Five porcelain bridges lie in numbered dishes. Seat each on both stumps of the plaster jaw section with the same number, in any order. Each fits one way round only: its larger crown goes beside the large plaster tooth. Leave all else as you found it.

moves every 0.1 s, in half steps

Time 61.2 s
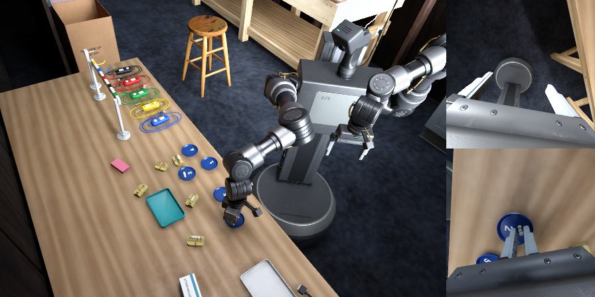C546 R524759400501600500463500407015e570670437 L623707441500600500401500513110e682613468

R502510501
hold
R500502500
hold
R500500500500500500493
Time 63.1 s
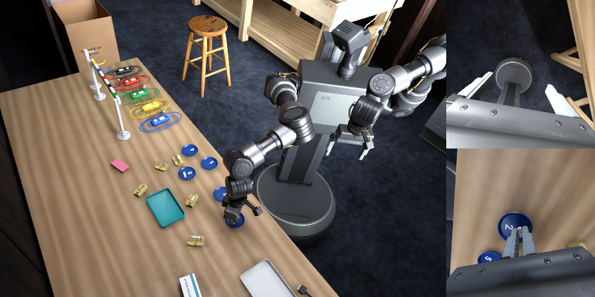C546 R524755400500600500462500407010e570668437 L623707440500600500401500513110e682613468

R488454512500516500497
R474462523502532501497
R459474536502550501497
R447486548500566500497e470470513
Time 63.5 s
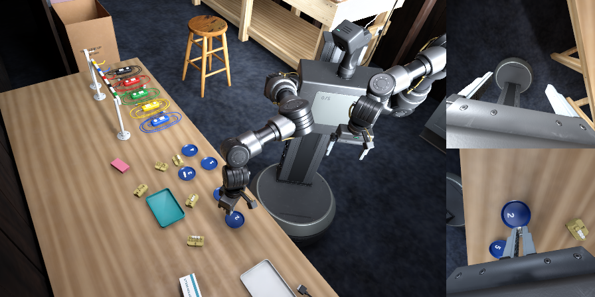C546 R519747404500600501443500418010e568662439 L623707441500600500401500513110e682613468

R439494556500576500497e463472514
R437498557500580500497e458476514
R437500557500582500497
R436500559500582500497
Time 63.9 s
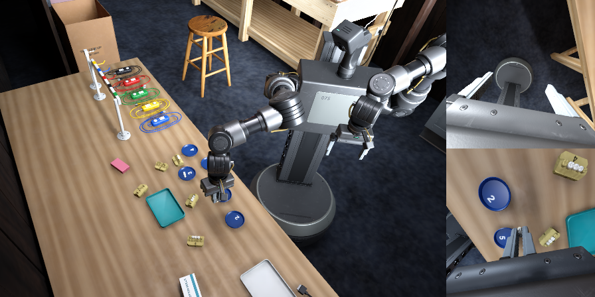C546 R506747416500600500408500462010e559657442 L623707441500600500401500513110e682613468

R436498559501582503497
R436498559501580503497
R436498559500580500500
R434500558500582500500
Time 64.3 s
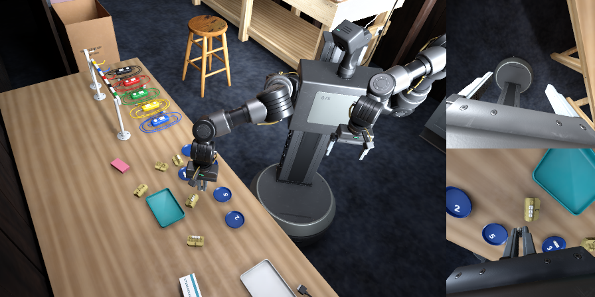C546 R493746428500600500402500520010e548653446 L623707441500600500401500513110e682613468

R436500559500582500500
R436500559501580503500e444480532
R437498557501580503500
R436498559499582502500
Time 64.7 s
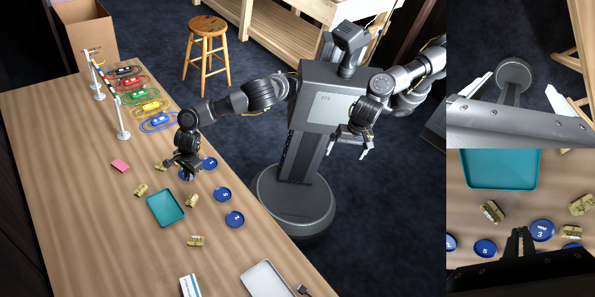C546 R479747441500600500431500572010e536650453 L623707441500600500401500513110e682613468

R436500559500580500500
R436502559500580500500
R437504557500580500500
R437506557499580502500
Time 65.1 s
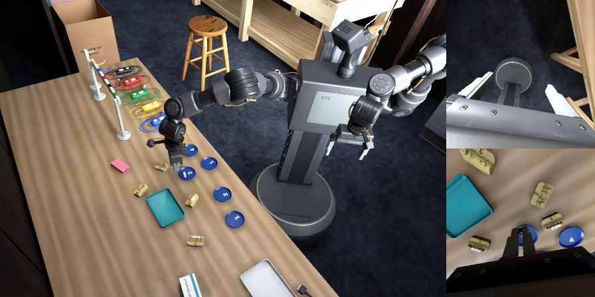C546 R465747453500600500483500599010e523648461 L623707441500600500401500513110e682613468

R441508552501574503500
R451510546502562501500
R465510533500546500500
R481506518499526502500
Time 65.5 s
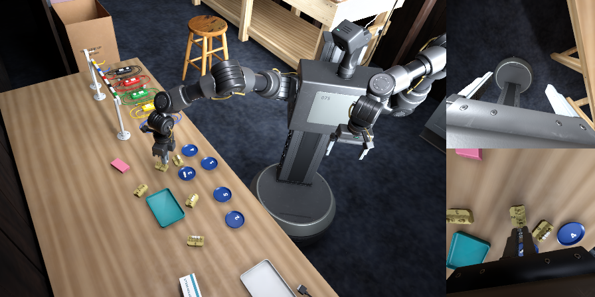C546 R455749462500600500529500596010e512649469 L623707441500600500401500513110e682613468

R492502507499512502500
hold
hold
hold
hold
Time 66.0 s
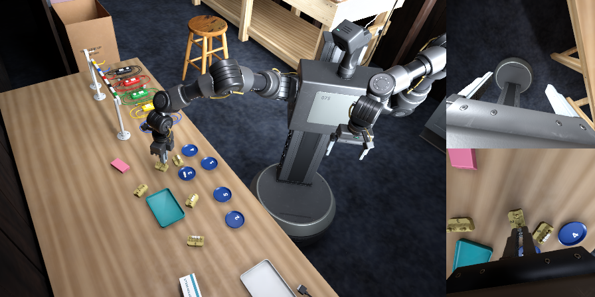C546 R454750463499600500534500594010e512649470 L623707441500600500401500513110e682613468

R497500501
R495502502
R492504503
R490506502
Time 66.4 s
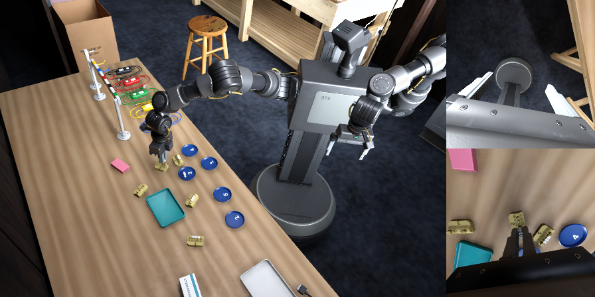C546 R452750464499600500534500594010e511649471 L623707441500600500401500513110e682613468

R490506502
R493508501
R496508500
R497508501
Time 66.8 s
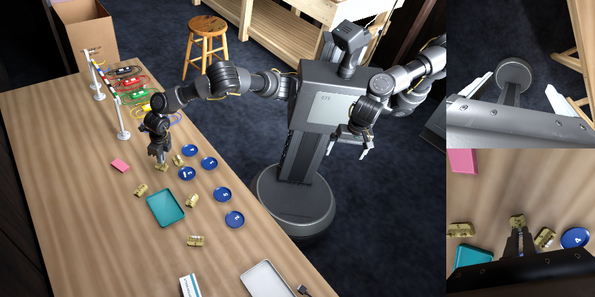C546 R451752464499600500534500594010e509651471 L623707441500600500401500513110e682613468

R497508501
R499508502
R500510500
R500510500
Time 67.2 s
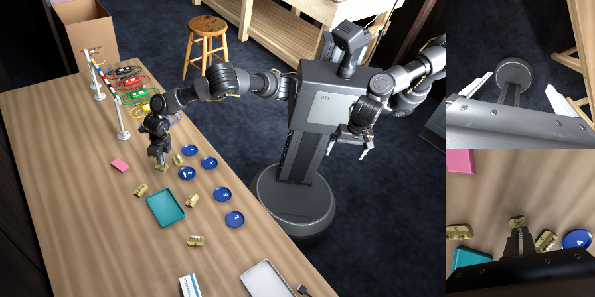C546 R451754464500600500534500594010e508652471 L623707441500600500401500513110e682613468

R500510500
R500512500
R500512500
hold
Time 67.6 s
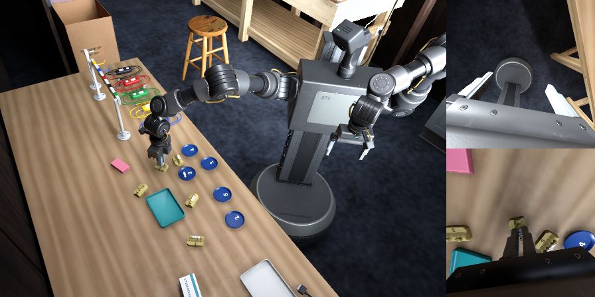C546 R451755464499600500534500594010e508654470 L623707441500600500401500513110e682613468

hold
R500504500500500500510
R500502500500500500505
hold
hold
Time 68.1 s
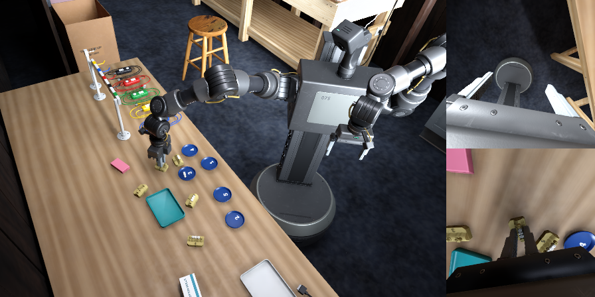C546 R450756464499600500534500594015e508654470 L623707441500600500401500513110e682613468

R502498501
hold
hold
hold
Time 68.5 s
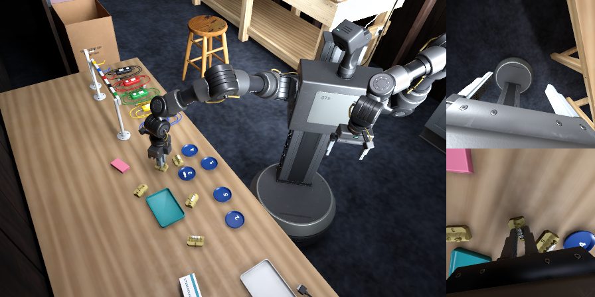C546 R451756464499600500534500594015e508654470 L623707441500600500401500513110e682613468

R500488500
R500476500
R503468499500502500500
R508466497500508500500
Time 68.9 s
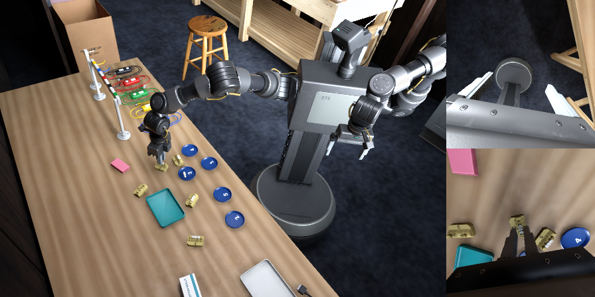C546 R451751464499600500535501594015e509651471 L623707441500600500401500513110e682613468

R522470490503522499500
R536478484505538498500
R552488473507556499500
R562496469509568500500
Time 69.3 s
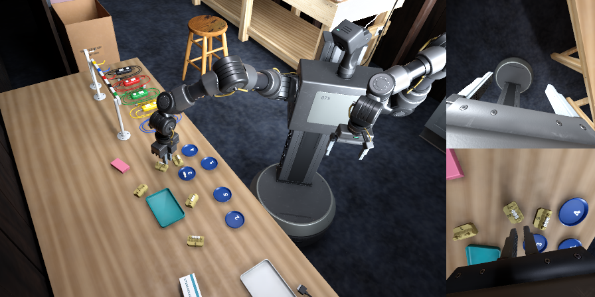C546 R459747460501600504563497578015e515645470 L623707441500600500401500513110e682613468

R568506467508574502500
R567514469508574502500e534482487
R559518472508564502500e525490489
R546516477508552502500
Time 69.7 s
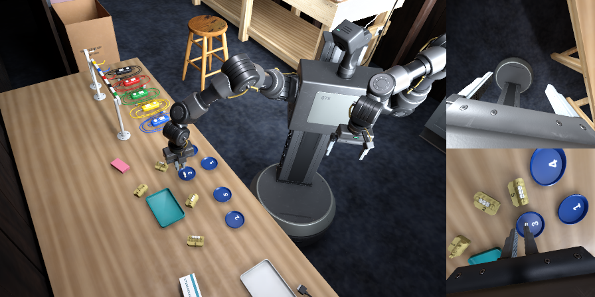C546 R472750453502600509592495538015e522642466 L623707441500600500401500513110e682613468

R531510485504534502500
R517506492502518501500
hold
hold
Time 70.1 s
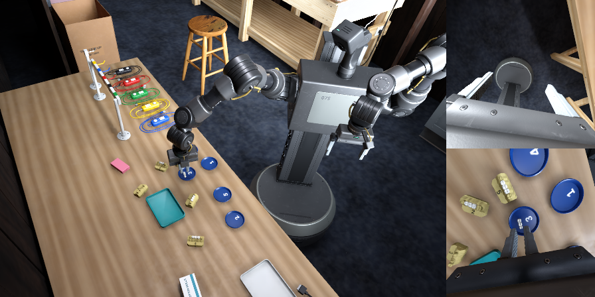C546 R475751452503599510596495526015e524642465 L623707441500600500401500513110e682613468

hold
R500508504
R501518507500502500500e498514490
R500526509e499520484
R499526506e497522483
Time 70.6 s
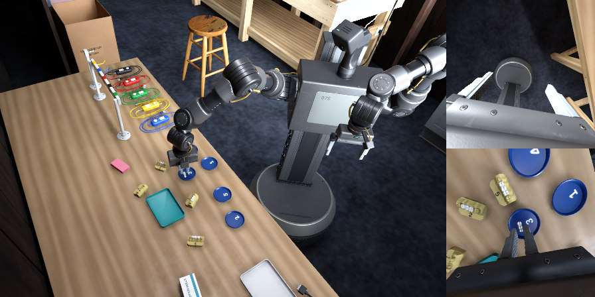C546 R475754453503599510597495525015e524644463 L623707441500600500401500513110e682613468

R500524504498500499500e494518489
R501520503
R501514503
R500510500
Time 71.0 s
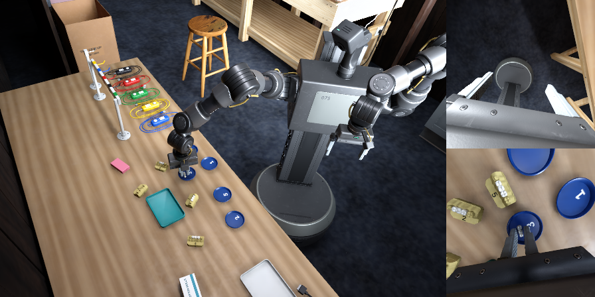C546 R475759454503600509597494526015e523647462 L623707441500600500401500513110e682613468

hold
R500502500
R500500500500500500493
hold
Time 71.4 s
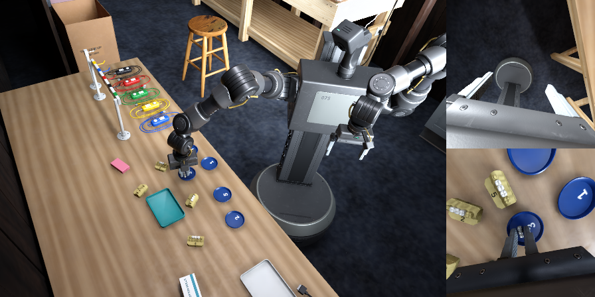C546 R475760454503600509597494526014e522648461 L623707441500600500401500513110e682613468

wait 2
R500498500500500500497
R500498500500500500497
R500500500500500500497
R502500501500500500497
R502500501500500500497
hold
R500500500500500500497
R500500500500500500497
R500500500500500500497
R500498500500500500497
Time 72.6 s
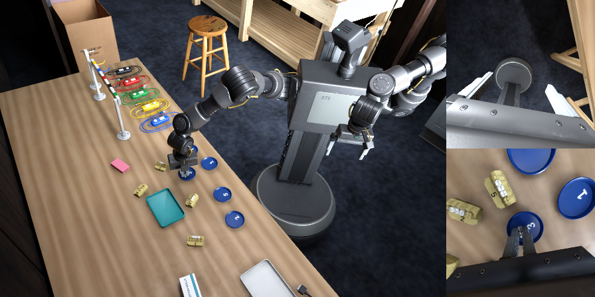C546 R475760454503599509597494526010e522648461 L623707441500600500401500513110e682613468

R500496500500500500497
R500482500500500500497
R500468500500500500497
R500458500500498500500
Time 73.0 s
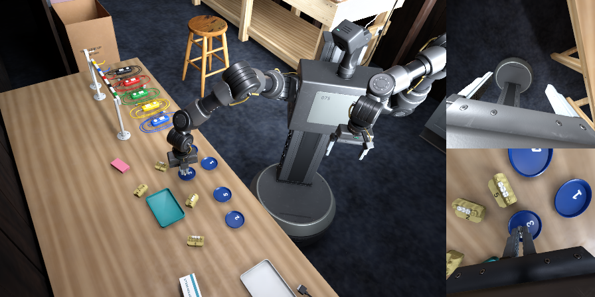C546 R475755454503600509597494526010e523646462 L623707441500600500401500513110e682613468

R496454498500492500500
R487458494498478499500
R478468490496462498500
R468482483496444498500
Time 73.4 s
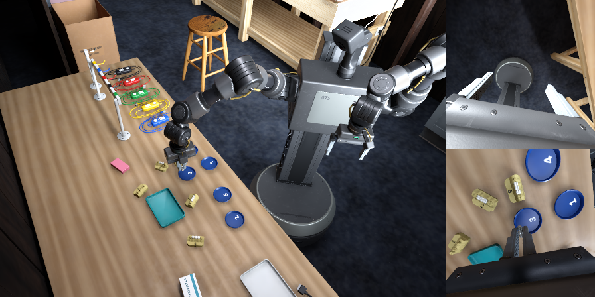C546 R472747452502600508589494545010e525642464 L623707441500600500401500513110e682613468

R461494480496432498500
R458500476495426498500
R455500477494424499500
R457498478494424499500
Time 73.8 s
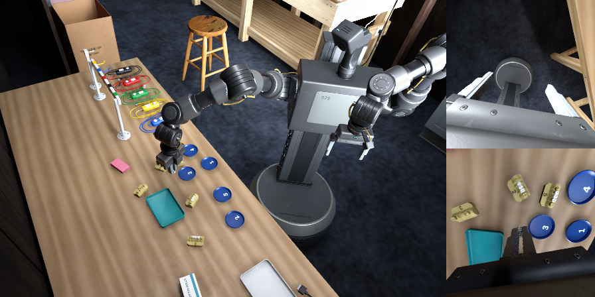C546 R463747447500600506553496585010e521647463 L623707441500600500401500513110e682613468

R457500478496422500500
R456500476497422503500
R456500476497424503500
R458500476497424503500
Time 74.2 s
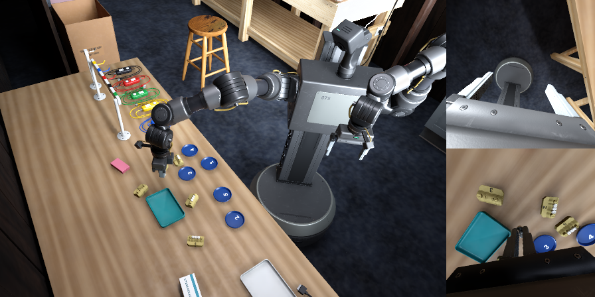C546 R454747442497600502499498600010e516655462 L623707440500600500401500513110e682613468

R457500478497424503500
R457500478498424504500
R457502478498424504500
R457506478500424504500
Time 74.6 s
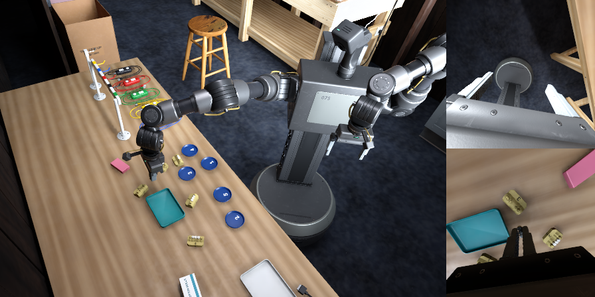C546 R445747438494600499446498584010e508663464 L623707441500600500401500513110e682613468

R457508478499424506500
R463510481499434506500
R472508485498448504500
R483504490499468502500
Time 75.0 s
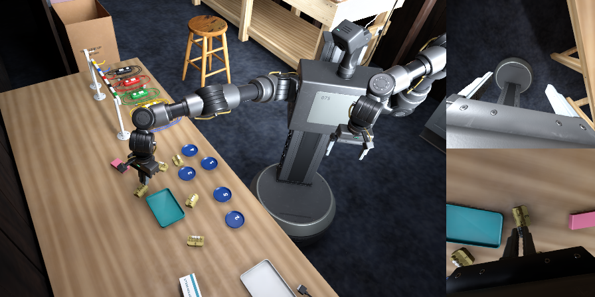C546 R438749434492600496415495552010e500672469 L623707441500600500401500513110e682613468

R490502493499484502500
R497500497499494502497
R500500500500498500497
R502500501500500500497
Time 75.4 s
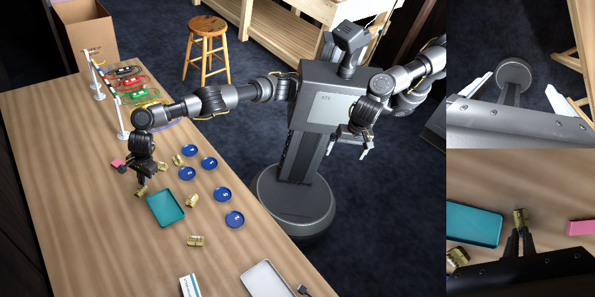C546 R437749433492600495413495548010e498674470 L623707440500600500401500513110e682613468

R500500500500500500497
R500500500500500500497
R500500500500500500497
R500500500500500500497
R500498500500500500497
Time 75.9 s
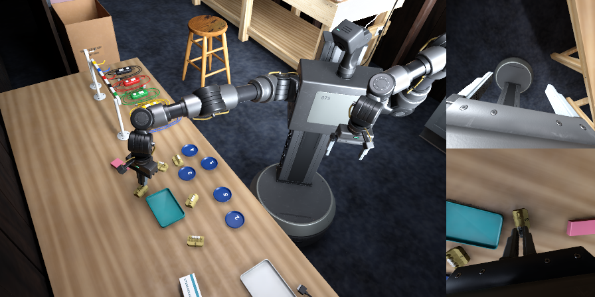C546 R437749433492600495413495548010e498674470 L623707441500600500401500513110e682613468

hold
hold
R502500501500500500497
R501502498500502500497
R498502495500502500497
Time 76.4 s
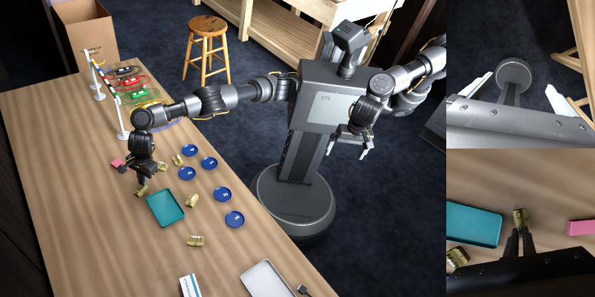C546 R437749433492600495413495549010e498674470 L623707441500600500401500513110e682613468

R494504493500502500500
R493506492
R493506490499502502500
R495506491499504502500
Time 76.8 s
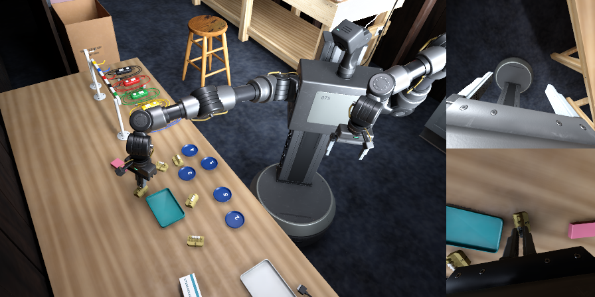C546 R436751432491600495413495550010e496677472 L623707441500600500401500513110e682613468

R498506495500502500497
R499506497500502500497
R498508499
R498508499500500500497
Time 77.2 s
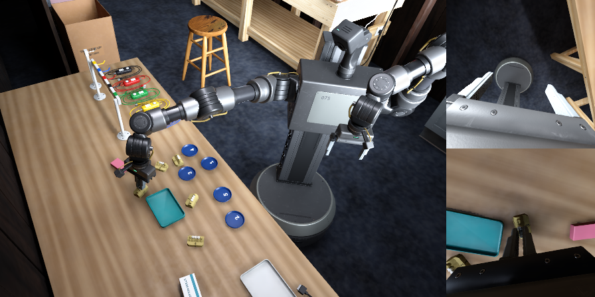C546 R435752431491599496414495551010e495679472 L623707441500600500401500513110e682613468

R501510498500500500497
R500510500
R500510500
R500512500
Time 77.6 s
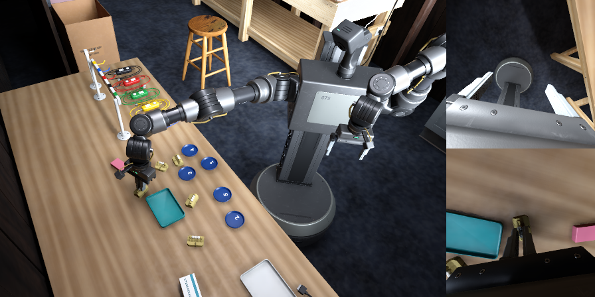C546 R435754431491599496414495551010e495680472 L623707441500600500401500513110e682613468

R500512500
hold
hold
hold
R500504500502500501510
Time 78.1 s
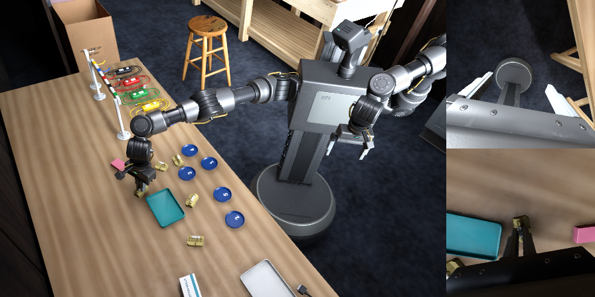C546 R435755431491599495414495551010e495680472 L623707441500600500401500513110e682613468

R500502500502500501505
hold
hold
hold
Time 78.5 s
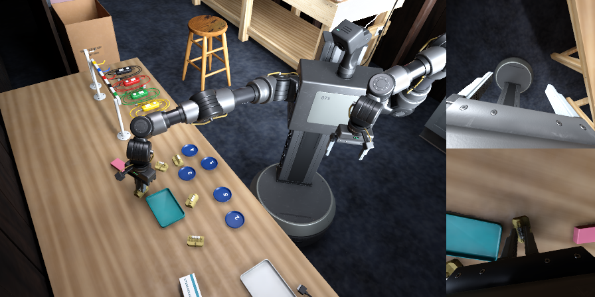C546 R435755430490599496414494551015e495680471 L623707440500600500401500513110e682613468

hold
hold
hold
R502474501
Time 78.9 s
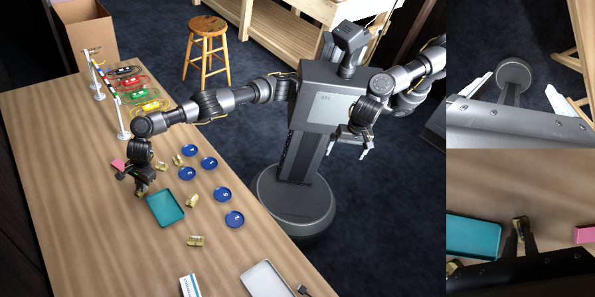C546 R435755431491599496414494551015e495680471 L623707441500600500401500513110e682613468

R502448501
R505428502
R511424509500500500540
R530422520501498498540
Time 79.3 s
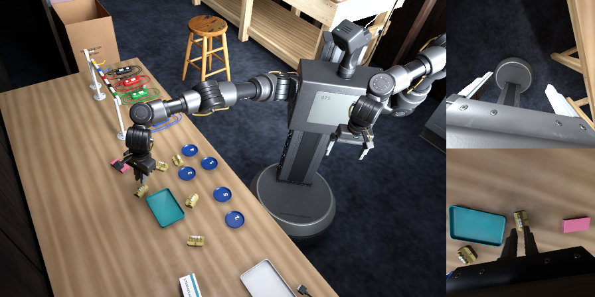C546 R436740432490599496414494551015e497672473 L623707441500600500401500513110e682613468

R547424532501498498540
R558430537500500500539e579410461
R557444539e582424465
R541466530
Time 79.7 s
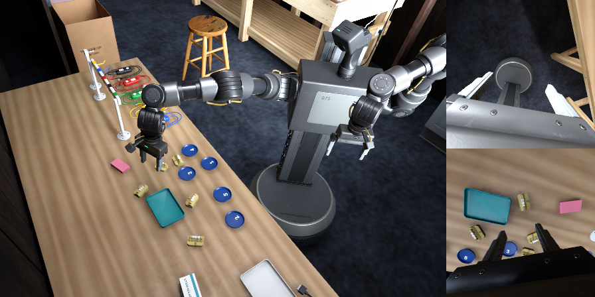C546 R448727439490599495414494551060e512654466 L623707441500600500401500513110e682613468

R523484517
R507498508
hold
hold
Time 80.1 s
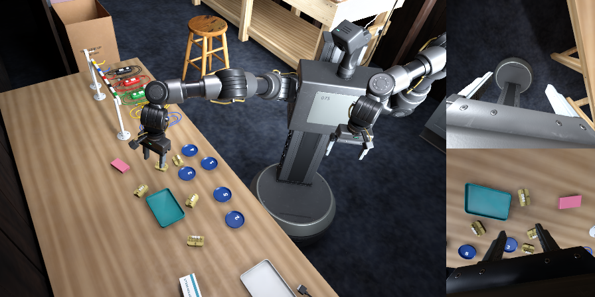C546 R449726441491599496414494551060e516651465 L623707441500600500401500513110e682613468

hold
hold
hold
hold
